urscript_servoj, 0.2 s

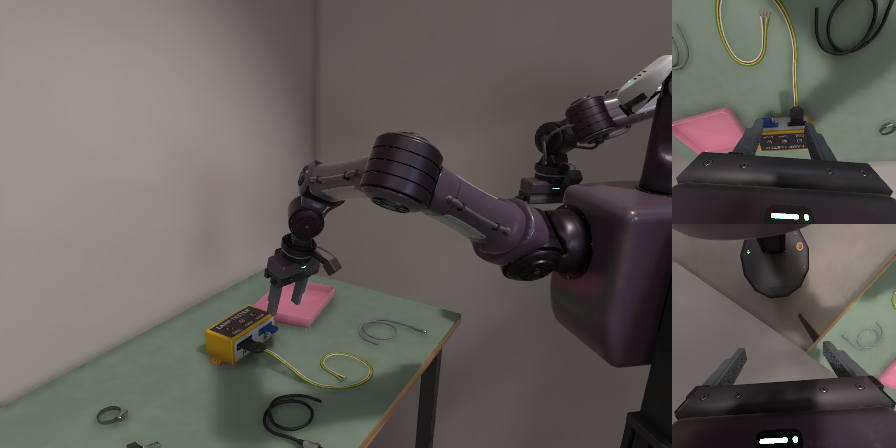R joints 157 9 -109 115 -48 55 -153, 305 42 282, 0 0 -100, 0 100 0, 110. L joints 35 127 -50 111 -58 13 132, 312 606 149, 20 18 -96, -62 78 2, 58. Torso joints 672. Camera -655 690 643, 93 -18 -31, -19 -98 2
servoj([2.7341, 0.1633, -1.8941, 2.0150, -0.8440, 0.9686, -2.6727]) # right
rq_move(0) # right
servoj([0.6056, 2.2143, -0.8745, 1.9310, -1.0200, 0.2317, 2.2962]) # left
rq_move(120) # left
set_torso([0.672])

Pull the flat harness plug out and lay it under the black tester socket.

servoj([2.7343, 0.1630, -1.8952, 2.0148, -0.8443, 0.9689, -2.6738]) # right
servoj([0.6283, 2.1700, -0.9845, 1.8779, -0.9373, 0.1423, 2.3628]) # left
